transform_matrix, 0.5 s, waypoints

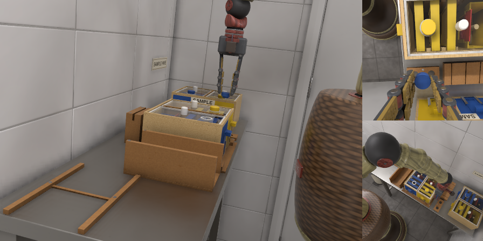R 398 -439 184, 0 0 -100, 99 -11 0, 31. Base. Camera 384 802 349, 13 -96 -24, -98 -15 11
matrix: 0.111 0.994 0.000 0.398 0.994 -0.111 -0.005 -0.439 -0.005 0.001 -1.000 0.184; gripper: 0.031
base: 0.000 0.000 0.000

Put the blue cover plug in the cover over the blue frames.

matrix: 0.111 0.994 -0.001 0.433 0.994 -0.111 0.005 -0.245 0.005 -0.002 -1.000 0.178; gripper: 0.025
